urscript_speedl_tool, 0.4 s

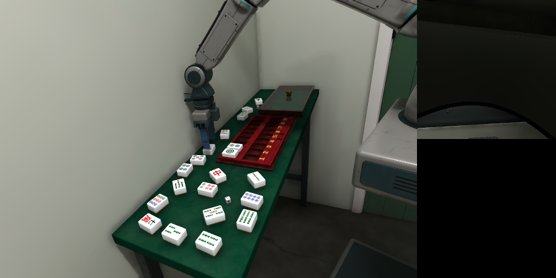R -50 372 746, 0 100 0, 29 0 96, 56. Camera 421, -6 44 90, 99 14 0

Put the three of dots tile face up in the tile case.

speedl(in_tool([0.015, -0.002, 0.042, 0.00, 0.00, 0.00]), a=5)
rq_move(125)
